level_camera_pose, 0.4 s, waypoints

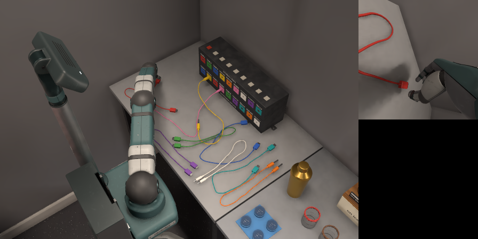R -206 1446 1447, 42 85 32, -60 0 80, 17, tips 15 24 124, 15 69 125, 7 43 74. Base. Camera 1497, -5 78 62, 100 6 0
R448862612542585532440500580017t500500500i500500500m500500500 B500500500

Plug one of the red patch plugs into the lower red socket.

R448863612546579540435499576019t500499500 B500500501
